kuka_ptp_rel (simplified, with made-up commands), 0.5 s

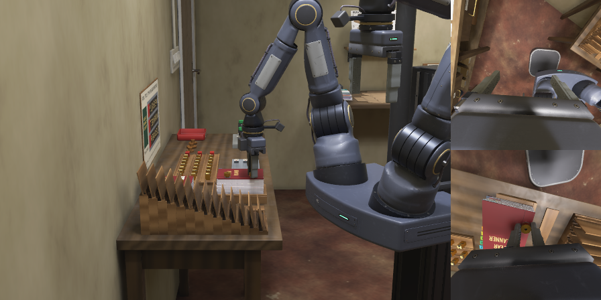R joints -48 27 -80 136 19 30 142, 280 -303 98, 1 0 -100, 9 100 0, 21. L joints 19 -11 18 84 -17 105 -6, 303 327 443, 0 0 -100, 0 -100 0, 110. Torso joints 568. Base. Camera 981 1258 619, -35 -90 -25, -93 37 -1

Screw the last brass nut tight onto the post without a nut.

R: PTP_REL {A1 -1.09, A2 4.37, A3 -3.53, A4 -0.26, A5 8.19, A6 2.44, A7 9.67}
R: GRIP(0.0)
L: PTP_REL {A1 0.00, A2 0.03, A3 0.00, A4 -0.07, A5 -0.01, A6 0.05, A7 -0.01}
